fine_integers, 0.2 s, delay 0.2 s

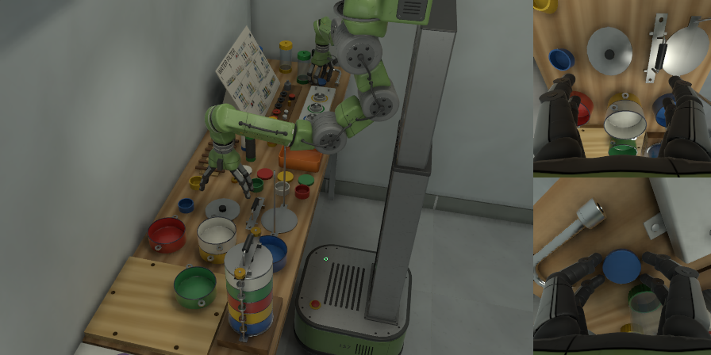R 297 -665 15, 1 0 -100, 50 87 0, 55, tips 18 -35 147, 18 36 146, -18 36 147, -18 -36 146. L 427 291 141, 0 0 -100, -100 1 0, 126, tips 19 74 147, 18 -74 147, -18 -74 147, -18 74 147. Base. Camera -19 1495 1224, 20 -75 -63, -97 -25 -1
29684,-66496,1464,8031,30301,-4,5518,1845,-3543,14674,1842,3575,14633,-1842,3616,14659,-1842,-3606,14650,42743,29105,14070,-22126,22271,35,12610,1879,7374,14674,1842,-7406,14688,-1842,-7387,14698,-1842,7375,14672,0,0,0

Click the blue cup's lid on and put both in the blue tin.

29522,-66238,1244,8047,30345,57,4009,1845,-2684,14677,1842,2863,14672,-1842,2814,14681,-1842,-2887,14666,42777,29022,14096,-22131,22275,26,12610,1874,7365,14678,1842,-7337,14713,-1842,-7378,14705,-1842,7367,14679,0,-3,1
